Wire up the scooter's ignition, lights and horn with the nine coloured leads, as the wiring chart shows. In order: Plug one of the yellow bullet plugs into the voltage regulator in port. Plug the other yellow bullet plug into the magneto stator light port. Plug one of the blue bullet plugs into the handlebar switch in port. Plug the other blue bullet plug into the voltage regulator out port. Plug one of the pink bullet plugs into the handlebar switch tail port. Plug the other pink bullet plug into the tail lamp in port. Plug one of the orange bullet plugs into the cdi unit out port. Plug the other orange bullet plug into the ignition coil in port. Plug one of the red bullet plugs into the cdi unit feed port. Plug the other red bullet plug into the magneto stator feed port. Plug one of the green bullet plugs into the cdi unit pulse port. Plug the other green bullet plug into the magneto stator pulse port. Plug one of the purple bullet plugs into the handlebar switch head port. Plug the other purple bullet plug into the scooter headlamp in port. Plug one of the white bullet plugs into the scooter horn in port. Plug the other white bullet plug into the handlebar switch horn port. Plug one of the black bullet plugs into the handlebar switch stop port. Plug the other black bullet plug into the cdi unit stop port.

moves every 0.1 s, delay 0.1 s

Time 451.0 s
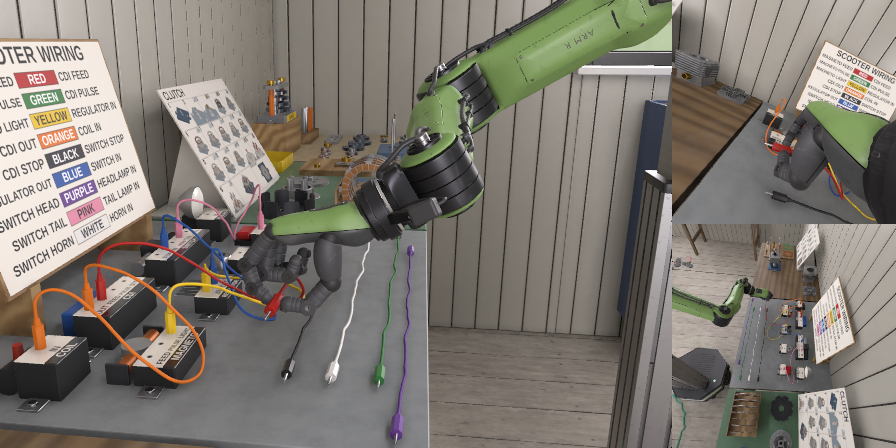C517 R482568401460591489409463519001t518534606i518557608m506544564r490543556e541521474

R488484528517505504500
R488484528517505504500
R488485527517505503500
R489487527517505502500
R491490525515505501500
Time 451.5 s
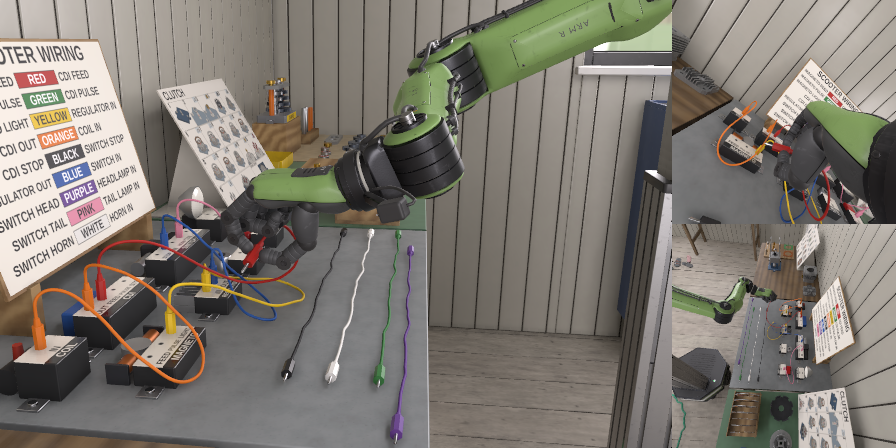C517 R475559416454586520414451512001t518534606i518557608m506544564r490543556e537514474

R492491521513504501500
R493492517511503501500
R495494514508503500500
R498497509505502500500
hold
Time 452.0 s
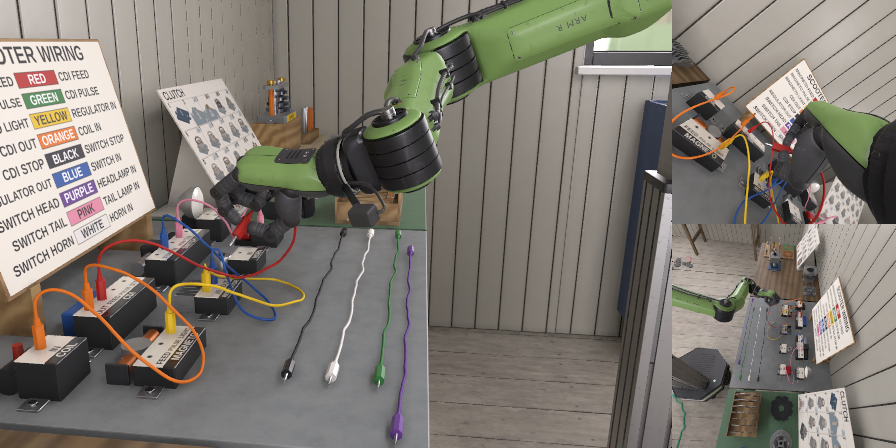C517 R471555428455579542415447507001t518534606i518557608m506545564r490543556e536511475

hold
hold
B503500500
B512500501
B524500502
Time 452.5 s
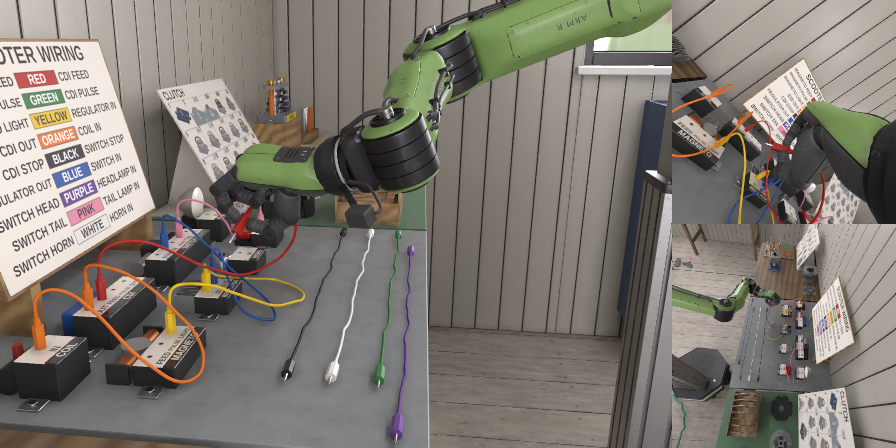C517 R471554428455578543415447506001t518534606i518557608m506545564r490543556e535510475

B537500503
B548500504
B556500505
B561500506
B564500506
